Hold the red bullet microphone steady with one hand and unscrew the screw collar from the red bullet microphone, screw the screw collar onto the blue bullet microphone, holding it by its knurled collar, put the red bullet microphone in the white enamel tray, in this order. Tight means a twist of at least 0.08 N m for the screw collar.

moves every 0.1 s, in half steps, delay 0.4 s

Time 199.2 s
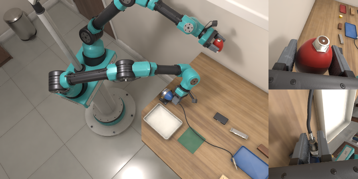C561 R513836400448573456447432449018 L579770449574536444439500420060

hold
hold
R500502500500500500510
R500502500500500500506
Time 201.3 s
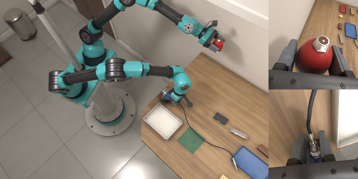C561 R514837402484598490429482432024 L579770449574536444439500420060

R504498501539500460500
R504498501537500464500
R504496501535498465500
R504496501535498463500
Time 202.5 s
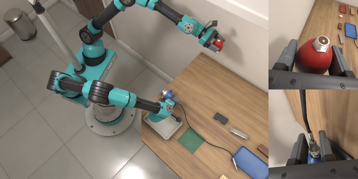C561 R516835404562548562465587467024 L579770449574536444439500420060

hold
hold
hold
R500502500493500509500
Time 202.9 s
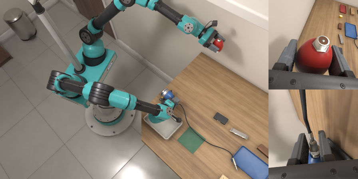C561 R516835403562545564467589469023 L579770449574536444439500420060

R498504498479500523500
R498506498468500533500
R498506498467500535500
R498506498467500537500
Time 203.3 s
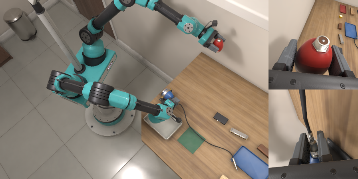C561 R516835403562546563466589468018 L579770449574536444439500420060

R498506498465500537500
R498504498465502535500
R497504496465502535500
R497504496461502540500
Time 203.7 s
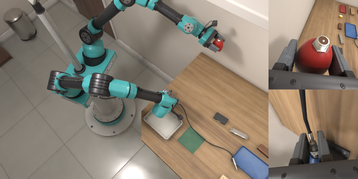C561 R516836403547572550448569450018 L579770449574536444439500420060

R495504495454502547500
R495502495447502552500
R495502495445502554500
R495500495443502555500
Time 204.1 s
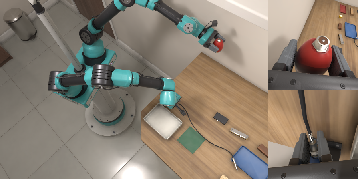C561 R515837403524593528433537435018 L579770449574536444439500420060

R495498495444502557500
R495496495447502552500
R497496496452500545500
R497496496463500536500
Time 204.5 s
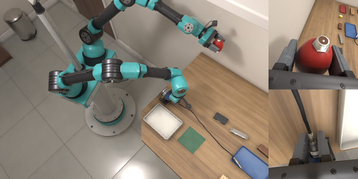C561 R514837402489599496429489431018 L579770449574536444439500420060

R498498498475502524500
R500498500486502512510
R500500500493500505506
R500500500
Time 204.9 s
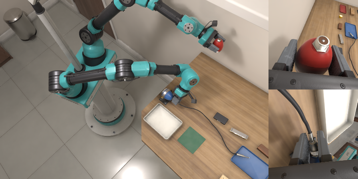C561 R513836400450575458446434447018 L579770449574536444439500420060

hold
R500500502505500493500
R502504502521500479500
R504504501537500462500
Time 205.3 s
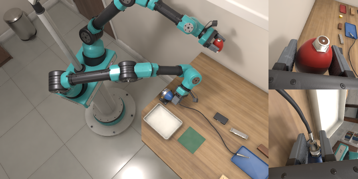C561 R512836400444567451452426454024 L579770449574536444439500420060

R504504501549500448500
R505502505558500441500
R505500505561502436500
R507500505559502437500
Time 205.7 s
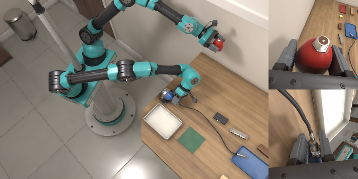C561 R513837400452577459444436446024 L579770449574536444439500420060

R505498505556500441500
R505496505551500448500
R505496503548500453500
R504498501542500457500
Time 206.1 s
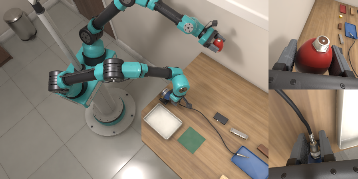C561 R514837402485599491429483432024 L579770449574536444439500420060

R504496501537500460500
R503498504537498462500
R502498502537498464500
R504496501535498465500
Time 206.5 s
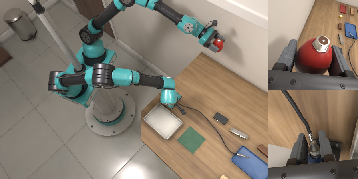C561 R515837403525593528433538436024 L579770449574536444439500420060

R504494501535500463500
R504494499530500467500
R504496499521500477476
R502498500512500488500
